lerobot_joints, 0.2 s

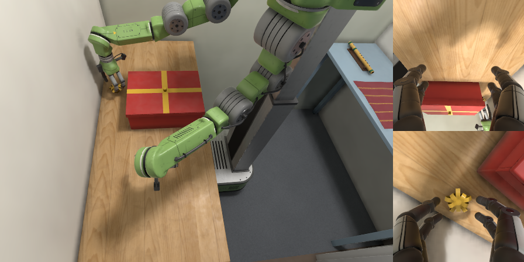R joints -7 34 27 24 148 102 28, 636 -133 60, 0 0 -100, -61 79 0, 67, tips 18 -42 146, 18 41 146, -18 41 146, -18 -41 146. L joints 35 -15 76 36 145 144 -86, 433 335 130, 0 -43 -90, 100 0 0, 125, tips 18 71 147, 18 -70 147, -18 -70 147, -18 70 147. Torso joints 784. Base. Camera 399 689 894, -14 -52 -84, -99 11 10
{"right_j1.pos": -6.6, "right_j2.pos": 33.9, "right_j3.pos": 26.7, "right_j4.pos": 23.7, "right_j5.pos": 148.4, "right_j6.pos": 101.6, "right_j7.pos": 27.6, "right_grip.pos": 53, "right_thumb_x.pos": 18.4, "right_thumb_y.pos": -41.7, "right_thumb_z.pos": 146.4, "right_index_x.pos": 18.4, "right_index_y.pos": 41.2, "right_index_z.pos": 146.0, "right_middle_x.pos": -18.4, "right_middle_y.pos": 41.1, "right_middle_z.pos": 146.1, "right_ring_x.pos": -18.4, "right_ring_y.pos": -41.3, "right_ring_z.pos": 146.2, "left_j1.pos": 34.9, "left_j2.pos": -15.1, "left_j3.pos": 75.7, "left_j4.pos": 36.5, "left_j5.pos": 145.1, "left_j6.pos": 143.9, "left_j7.pos": -86.5, "left_grip.pos": 99, "left_thumb_x.pos": 18.4, "left_thumb_y.pos": 70.6, "left_thumb_z.pos": 146.7, "left_index_x.pos": 18.4, "left_index_y.pos": -70.3, "left_index_z.pos": 147.2, "left_middle_x.pos": -18.4, "left_middle_y.pos": -70.3, "left_middle_z.pos": 146.7, "left_ring_x.pos": -18.4, "left_ring_y.pos": 70.1, "left_ring_z.pos": 147.0, "t1.pos": 783.6, "forward.pos": 0.0, "left.pos": 0.0, "turn_left.pos": 0.0}

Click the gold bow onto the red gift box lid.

{"right_j1.pos": -6.7, "right_j2.pos": 36.1, "right_j3.pos": 22.7, "right_j4.pos": 23.0, "right_j5.pos": 149.8, "right_j6.pos": 98.2, "right_j7.pos": 29.2, "right_grip.pos": 53, "right_thumb_x.pos": 18.4, "right_thumb_y.pos": -41.6, "right_thumb_z.pos": 146.4, "right_index_x.pos": 18.4, "right_index_y.pos": 40.8, "right_index_z.pos": 146.0, "right_middle_x.pos": -18.4, "right_middle_y.pos": 40.8, "right_middle_z.pos": 146.2, "right_ring_x.pos": -18.4, "right_ring_y.pos": -41.6, "right_ring_z.pos": 146.2, "left_j1.pos": 34.9, "left_j2.pos": -15.0, "left_j3.pos": 75.7, "left_j4.pos": 36.5, "left_j5.pos": 145.1, "left_j6.pos": 143.9, "left_j7.pos": -86.5, "left_grip.pos": 99, "left_thumb_x.pos": 18.4, "left_thumb_y.pos": 70.1, "left_thumb_z.pos": 146.8, "left_index_x.pos": 18.4, "left_index_y.pos": -70.2, "left_index_z.pos": 147.3, "left_middle_x.pos": -18.4, "left_middle_y.pos": -70.2, "left_middle_z.pos": 146.8, "left_ring_x.pos": -18.4, "left_ring_y.pos": 70.0, "left_ring_z.pos": 147.1, "t1.pos": 783.6, "forward.pos": -0.1, "left.pos": 0.2, "turn_left.pos": 0.0}
